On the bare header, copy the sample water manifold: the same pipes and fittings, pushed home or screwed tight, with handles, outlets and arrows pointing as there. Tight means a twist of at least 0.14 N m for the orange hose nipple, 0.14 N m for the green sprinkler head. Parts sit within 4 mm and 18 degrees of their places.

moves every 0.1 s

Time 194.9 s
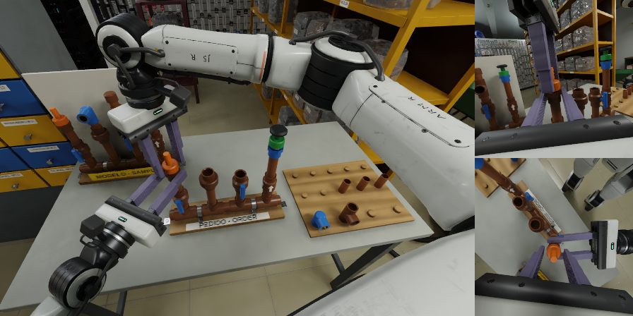C545 R456595330500600500440500420044e531536323 L458600334539500592592500461038e409610200 E476545

R500500500500501500494
hold
R500500500500500500494
hold
R500500500500500500494
hold
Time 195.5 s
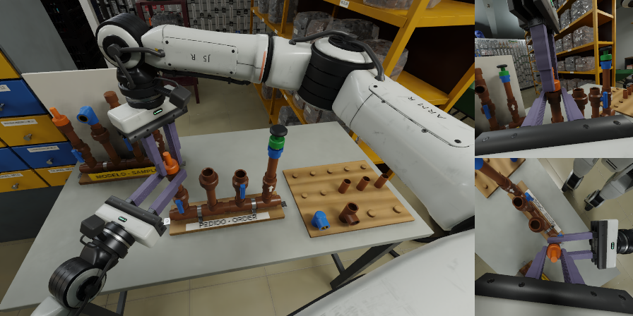C545 R456595330500600500439500420035e531536323 L458600334539500592592500461038e409610200 E476545

hold
R500500500500502500500
R500500500500515500500
R500500500500529500500
R500501500500541500500
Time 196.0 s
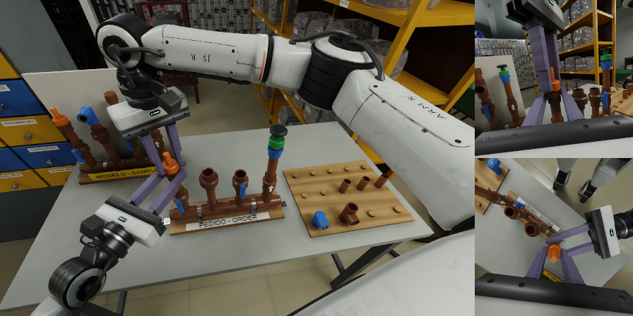C545 R456595330500600500418500443035e531536323 L458600334539500592592500461038e409610200 E476545

R500501500500549500500
R500500500500552500500
R500500500500553500500
R500500499500553500500
R500500499500553500500
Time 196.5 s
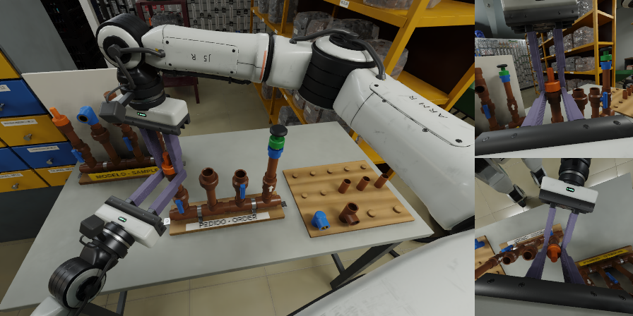C545 R456595330500600501408500539035e531536323 L458600333539500592592499461038e409610200 E476545

R499500499500553500500
R499500500500553501500
R499500500500552501500
R500500500499552500500e500495499
R499500500499553500500
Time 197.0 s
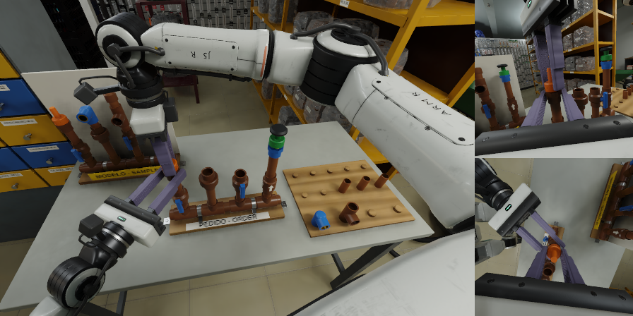C545 R456595330500600500485500599035e531534323 L458600334539500592592499461038e409610200 E476545

R499500500500553500500
R499500500500553501500
R500500500500553501500
R500500500500553501500
R499500500500553500500
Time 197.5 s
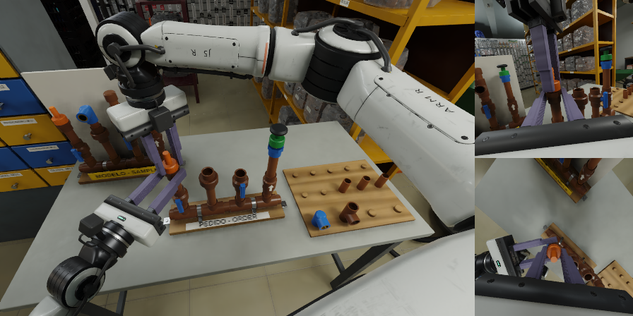C545 R456595330500600500577500564035e531533323 L458600334539500592592500461038e409611200 E476545

R499500501500553500500
R499500501500553501500
R500500501500553501500
R500500501500553500500
R500501501500553500500
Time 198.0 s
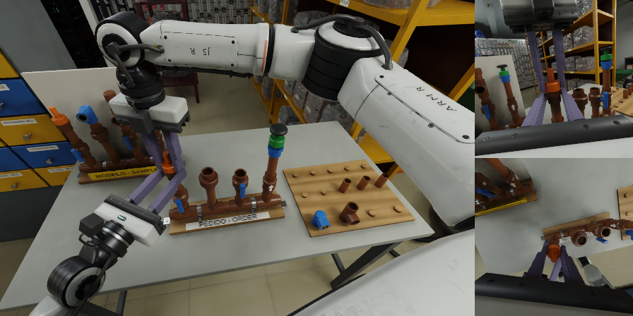C545 R456595330500600500595500468035e531531323 L458599334539500592592500461038e409611201 E476545

R500501501500552500500
R500500501500545500500
R500500501501535500500
R500500500501520500500
hold
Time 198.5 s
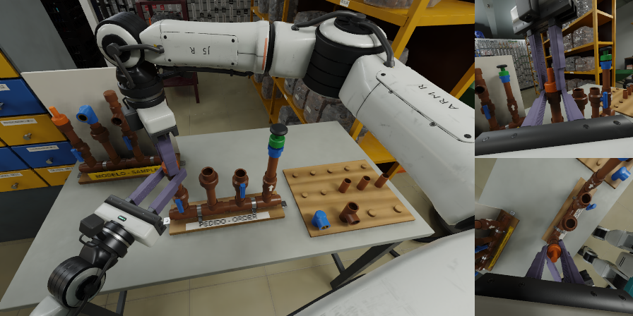C545 R456595330500600500558500418035e531530322 L458599334539500592592500461038e409611200 E476545

R500500501500501500500
hold
hold
R500500500500500500514
hold
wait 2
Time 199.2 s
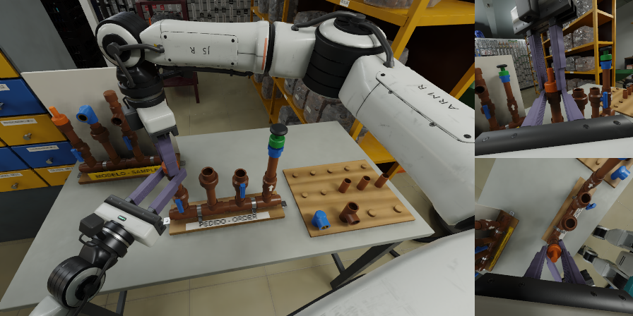C545 R456595330500600500557500418049e531531322 L458599334539500592592500461038e409611200 E476545

hold
hold
R500500500500497500500
R500500500500485500500
R500500500500471500500
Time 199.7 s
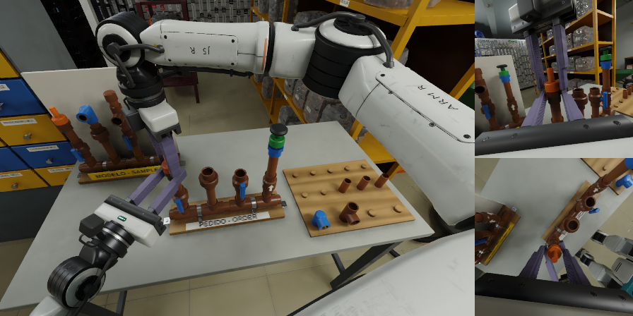C545 R456595330500600500570500428049e531531322 L458600334539500592592500461038e409611200 E476545

R500500500501459500500
R500500500501451500500
R500500499500448500500
R500500500500447500500
R500501500500447499500
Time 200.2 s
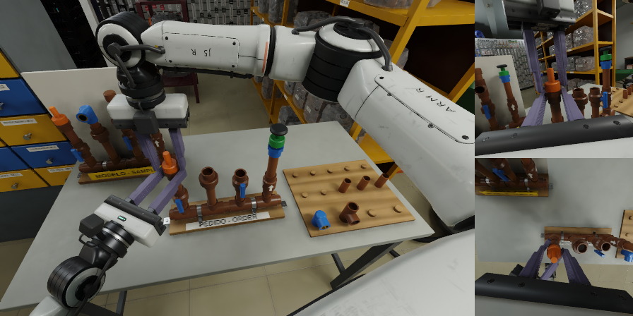C545 R456595330500600501599500516049e531532323 L458600334539500592592500461038e409611200 E476545

R500501500500447499500
R499500500500447500500
R500499500500447500500
R500500500500448500500
R500500500500448500500
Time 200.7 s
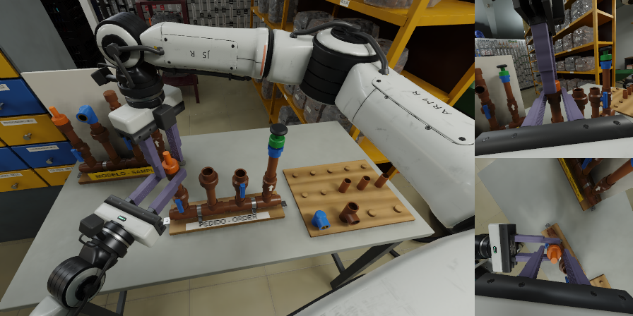C545 R456595330500600500539500592049e531533323 L458599334539500592592500461038e409611200 E476545

R500500500500447500500
R500500500500447500500
R500500500500447500500
R500500500500447500500
R500500500500447500500
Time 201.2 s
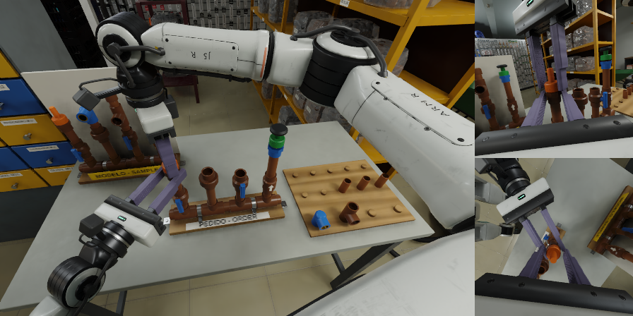C545 R456595330499600500441500581049e531534323 L458600334539500592592500461038e409611200 E476545

R500500500500448500500
R500500500501448499500
R500500500501447499500
R500500500500447500500
R500500500500447500500
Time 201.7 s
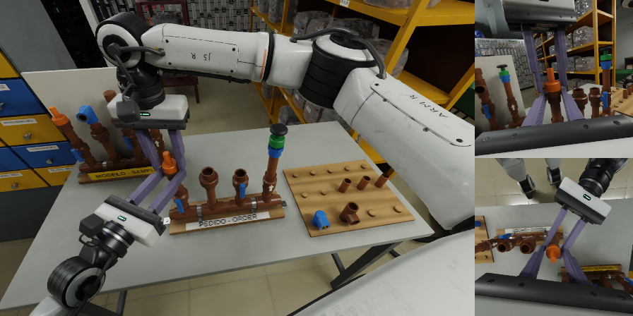C545 R456595330499600500400500492049e531535323 L458600334539500592592500461038e409611200 E476545

R500500500500447500500
R500500500500449499500
R500500500500456499500
R500500500500464500500
R500500500500480500500
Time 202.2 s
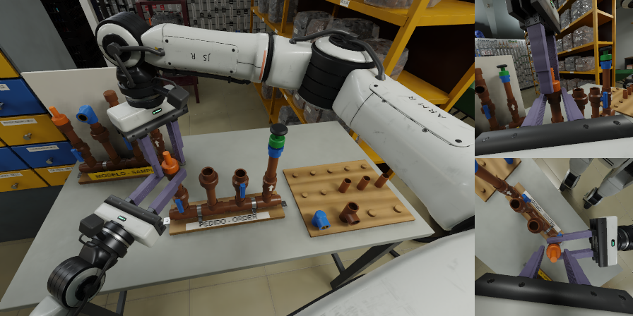C545 R456595330500600500435500424049e531536323 L458600334539500592592500461038e409611200 E476545

R500500500500494500500
hold
R500500500500500500494
hold
hold
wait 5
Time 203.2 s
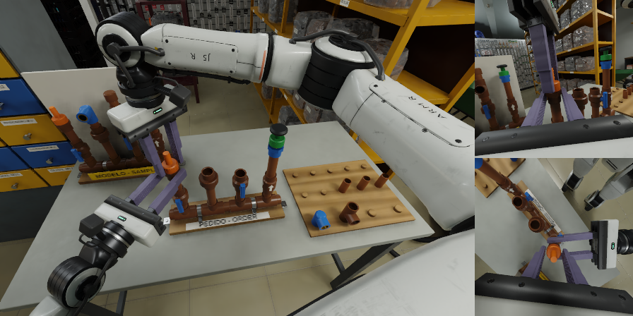C545 R456595330500600500440500420043e531536323 L458600334539500592592500461038e409611200 E476545

R500500500500500500494
hold
R500500500500500500494
hold
R500500500500503500500
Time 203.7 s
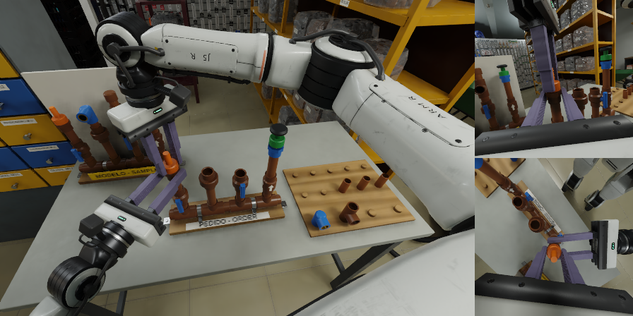C545 R456595330500600500440500420036e531536323 L458600334539500592592500461038e409611200 E476545

R500500500500515500500
R500500500500528500494
R500500500500540500500
R500500499500548500500
R500500499500551500500
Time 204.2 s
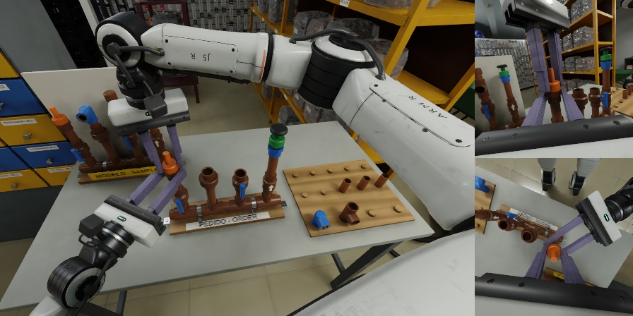C545 R456595330500600500405500468035e531536323 L458599333539500592592500461038e409610200 E476545

R500500499500551501500
R500500500500551501500
R499500500500552500500
R499500500500552500500e499494499
R499500499500551501500
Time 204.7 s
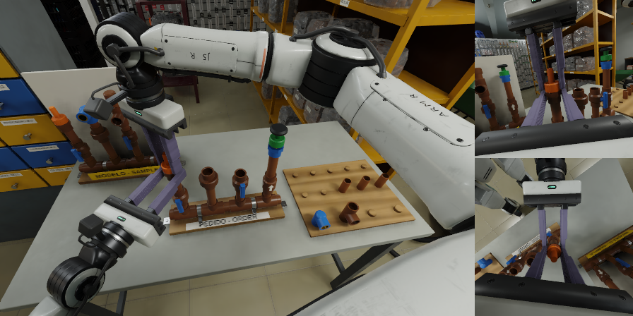C545 R456595330500600501422500562035e531534323 L458599333539500592592499461038e409610200 E476545

R500500500500551501500
R499500500499552501500
R499500500499552500500
R499500500500551500500
R499500500500551501500
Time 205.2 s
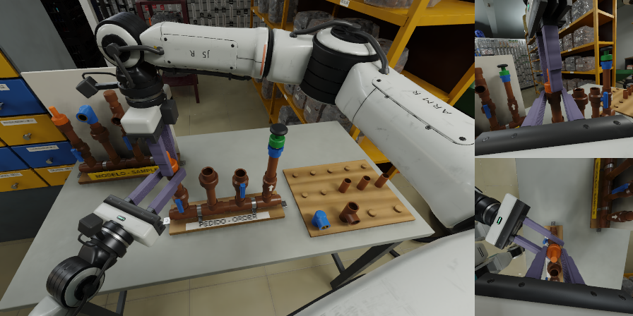C545 R456595330500600500500500600035e531533323 L458599334539500592592499461038e409611200 E476545

R500500500500552501500
R500500500500552501500
R499500500500552500500
R499500501500552500500
R499500501500551501500
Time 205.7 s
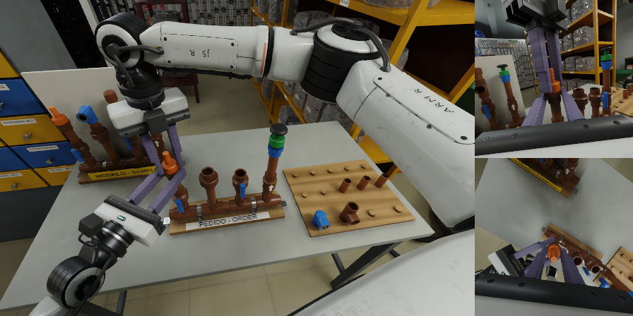C545 R456595330500600500589500546036e531532323 L458599334539500592592500461038e409610200 E476545

R500500501500552501500
R500500500500552500500
R499501500500552500500
R499501499500551500500
R499500499500545501500
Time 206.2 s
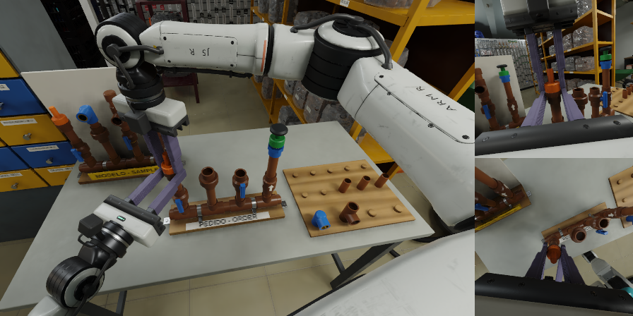C545 R456595330500600501588500452036e531531322 L458599333539500592592500461039e409610200 E476545

R499500500500536501500
R500500501500521500500
R500500501500507500500
hold
hold
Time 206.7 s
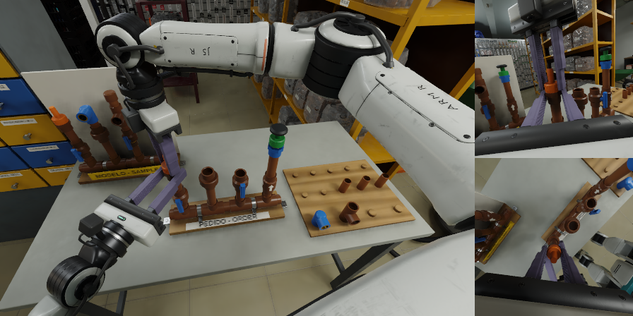C545 R456595330500600500567500426035e531531322 L458599334539500592592500461038e409610201 E476545

R499500500500501500520 L500500500500499500524
hold
hold
hold
hold
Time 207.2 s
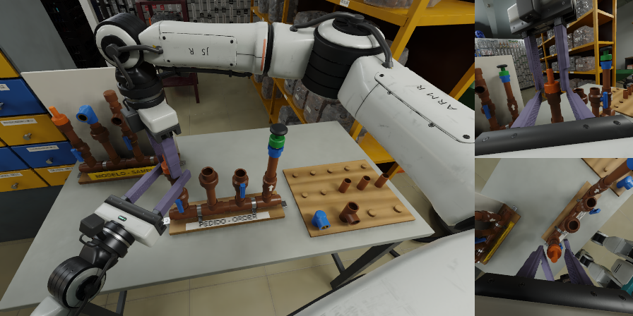C545 R456595330500600500566500425055e531531322 L458599334538500592592500462062e410611200 E476545

hold
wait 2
R500492500
R500483500
R500475500
R502471500500498500500
